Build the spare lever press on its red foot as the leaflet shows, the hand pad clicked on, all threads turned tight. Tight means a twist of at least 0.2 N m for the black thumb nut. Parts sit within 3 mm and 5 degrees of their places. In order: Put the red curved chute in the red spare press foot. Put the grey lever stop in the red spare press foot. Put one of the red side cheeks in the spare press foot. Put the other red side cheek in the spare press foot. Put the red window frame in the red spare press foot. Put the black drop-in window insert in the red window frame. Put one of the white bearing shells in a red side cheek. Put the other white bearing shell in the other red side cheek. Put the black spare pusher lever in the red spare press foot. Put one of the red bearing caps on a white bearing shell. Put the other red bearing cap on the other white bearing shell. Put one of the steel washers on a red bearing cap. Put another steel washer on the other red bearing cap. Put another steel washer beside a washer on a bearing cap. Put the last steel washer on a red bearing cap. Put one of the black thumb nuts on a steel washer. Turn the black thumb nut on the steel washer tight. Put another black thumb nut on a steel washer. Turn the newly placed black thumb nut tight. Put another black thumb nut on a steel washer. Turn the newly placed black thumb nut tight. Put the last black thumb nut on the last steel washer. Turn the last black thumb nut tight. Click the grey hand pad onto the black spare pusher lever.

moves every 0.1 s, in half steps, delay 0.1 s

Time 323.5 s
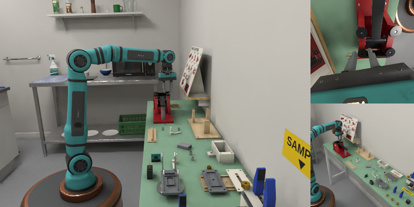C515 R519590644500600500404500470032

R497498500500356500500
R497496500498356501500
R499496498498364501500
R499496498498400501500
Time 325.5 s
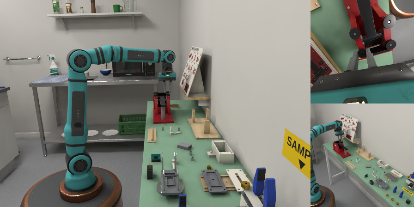C515 R519590644499600500404499528023

R499498498499646498500
R499498498499644498500
R499498498499644498500
R499498498499644498500
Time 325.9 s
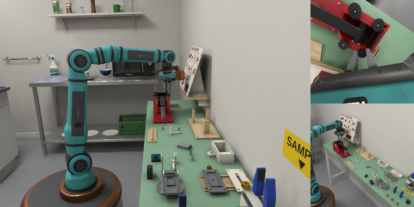C515 R519590644499600500452500588023

R499498498499644498500
R499498498499644498500
R499498498499644498500
R499498498499646498500
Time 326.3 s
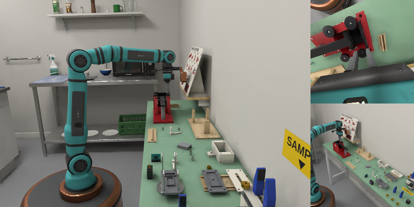C515 R519590644499600500519500598023

R499498498499646498500
R499498498500646500500
R499498498500644500500
R499498498500644500500
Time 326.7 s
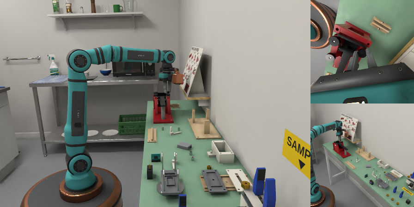C515 R519590644500600500583500556023

R499498498500644500500
R499498498500644500500
R499498498500644500500
R499498498500644500500
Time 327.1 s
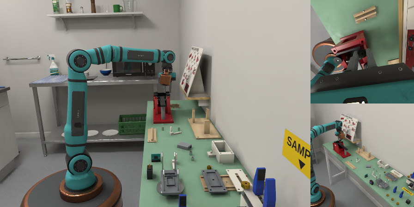C515 R519591644500600500598500481023

R499498498500638500500
R499498498500602500500
hold
hold
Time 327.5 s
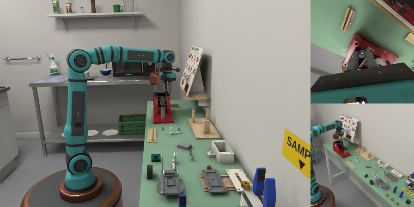C515 R519591644500600500562500422023

R499498498500508500500
hold
hold
hold
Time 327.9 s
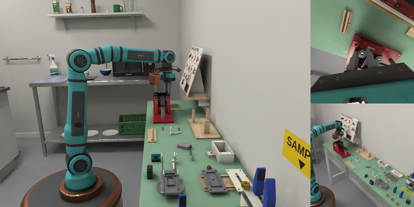C515 R519591644500600500559500419023

R499496498500456500510
R499496498500412500509
R498496497500376500500
R496496498499362498500
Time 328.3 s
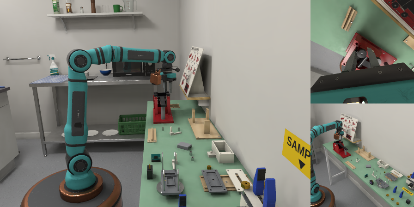C515 R519591644500600500578500437032

R496498498499358498500
R497498500499356498500
R497498500500356500500
R499496498500356500500
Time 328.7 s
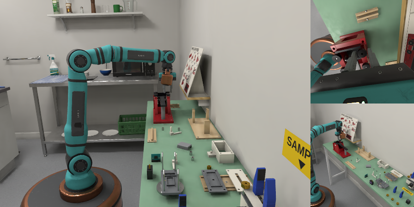C515 R519591644500600500600500509032

R498496497500356500500
R498496497500356500500
R496498498500356500500
R497498500500356500500
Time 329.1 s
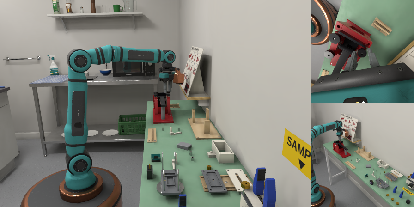C515 R519590644499600500556501583032

R497498500502356499500
R499496498502356499500
R498496497502356499500
R498496497500354500500
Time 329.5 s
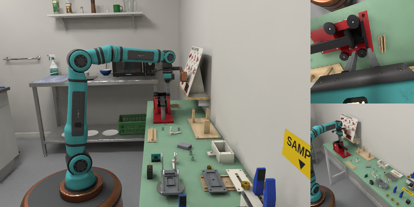C515 R519590644500600500482500598032

R498496497500354500500
R497496500500356500500
R497498500500356500500
R497498500500356500500
